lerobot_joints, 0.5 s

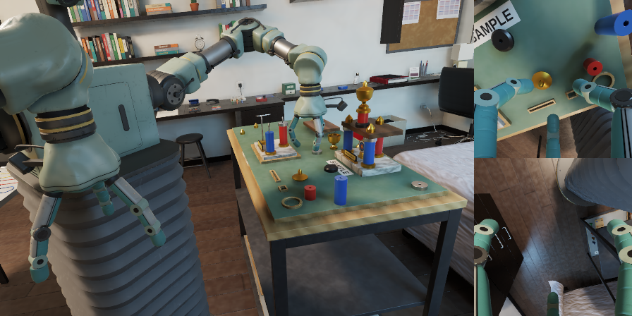R joints 95 38 -74 131 -119 127 139, 354 -146 234, 0 0 -100, 0 100 0, 142, tips 0 -82 147, 71 41 147, -71 41 147. L joints -11 112 -5 111 -97 81 -43, 353 503 162, -1 1 -100, 78 -62 -1, 58, tips 0 37 146, 32 -18 146, -32 -18 147. Torso joints 386. Base. Camera 728 -264 463, -62 69 -37, 77 63 -10
{"right_j1.pos": 95.1, "right_j2.pos": 38.2, "right_j3.pos": -73.8, "right_j4.pos": 130.6, "right_j5.pos": -119.5, "right_j6.pos": 127.3, "right_j7.pos": 139.4, "right_grip.pos": 100, "right_thumb_x.pos": 0.0, "right_thumb_y.pos": -81.8, "right_thumb_z.pos": 146.7, "right_index_x.pos": 70.7, "right_index_y.pos": 40.8, "right_index_z.pos": 146.7, "right_middle_x.pos": -70.7, "right_middle_y.pos": 40.8, "right_middle_z.pos": 146.7, "left_j1.pos": -10.8, "left_j2.pos": 112.1, "left_j3.pos": -4.8, "left_j4.pos": 110.6, "left_j5.pos": -97.5, "left_j6.pos": 80.8, "left_j7.pos": -42.8, "left_grip.pos": 41, "left_thumb_x.pos": 0.0, "left_thumb_y.pos": 37.0, "left_thumb_z.pos": 146.2, "left_index_x.pos": 31.8, "left_index_y.pos": -18.5, "left_index_z.pos": 146.5, "left_middle_x.pos": -32.2, "left_middle_y.pos": -18.4, "left_middle_z.pos": 146.7, "t1.pos": 386.3, "forward.pos": 0.0, "left.pos": 0.0, "turn_left.pos": 0.0}

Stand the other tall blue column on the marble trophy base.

{"right_j1.pos": 95.1, "right_j2.pos": 38.1, "right_j3.pos": -73.7, "right_j4.pos": 130.7, "right_j5.pos": -119.4, "right_j6.pos": 127.4, "right_j7.pos": 139.6, "right_grip.pos": 100, "right_thumb_x.pos": 0.0, "right_thumb_y.pos": -81.8, "right_thumb_z.pos": 146.7, "right_index_x.pos": 70.7, "right_index_y.pos": 40.8, "right_index_z.pos": 146.8, "right_middle_x.pos": -70.7, "right_middle_y.pos": 40.8, "right_middle_z.pos": 146.8, "left_j1.pos": -44.4, "left_j2.pos": 124.3, "left_j3.pos": 21.8, "left_j4.pos": 98.1, "left_j5.pos": -87.4, "left_j6.pos": 71.7, "left_j7.pos": -36.7, "left_grip.pos": 41, "left_thumb_x.pos": 0.0, "left_thumb_y.pos": 36.5, "left_thumb_z.pos": 146.1, "left_index_x.pos": 32.2, "left_index_y.pos": -18.5, "left_index_z.pos": 146.4, "left_middle_x.pos": -32.5, "left_middle_y.pos": -18.5, "left_middle_z.pos": 146.6, "t1.pos": 386.3, "forward.pos": 0.0, "left.pos": 0.0, "turn_left.pos": 0.0}
